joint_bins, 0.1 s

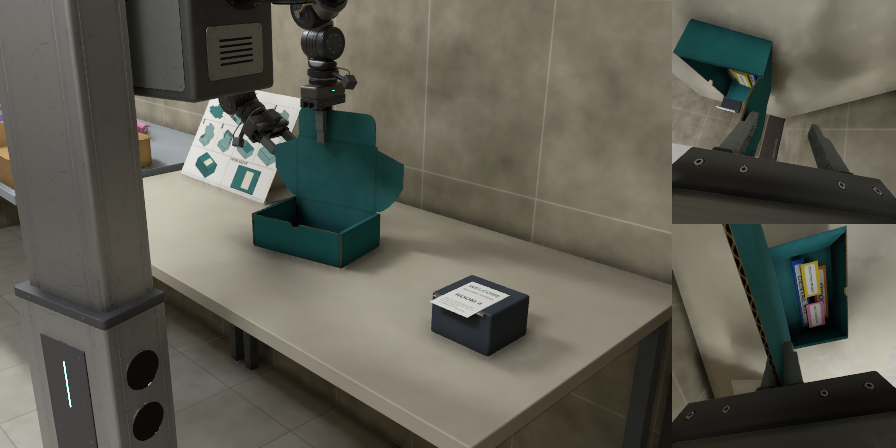R joints 93 -11 -119 63 -65 16 77, 559 28 1011, 0 0 -100, -100 1 0, 3. L joints 63 26 -80 46 -57 39 18, 610 161 947, -3 -82 -57, 100 -2 -2, 70. Torso joints 890. Base. Camera -715 -850 1353, 79 52 -34, 55 -83 0

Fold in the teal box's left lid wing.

128 128 128 128 128 128 128 1 126 130 131 133 128 124 129 162 128 128 128 128
